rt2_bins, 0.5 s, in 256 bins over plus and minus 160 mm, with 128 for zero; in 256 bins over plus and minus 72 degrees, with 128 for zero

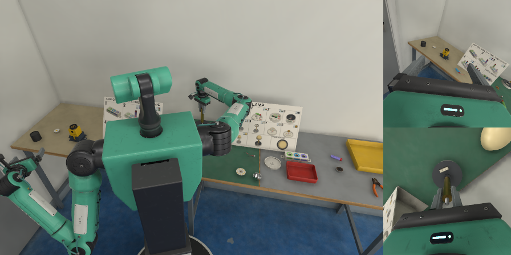R 737 -347 980, 0 0 -100, 85 53 0, 21. L 293 561 1175, 98 5 -21, 9 -98 19, 110. Base. Camera -617 -19 1945, 77 -14 -62, -20 -98 -2

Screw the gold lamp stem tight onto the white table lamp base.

0 128 127 117 128 128 128 255 128 128 128 128 128 128 0 128 128 128
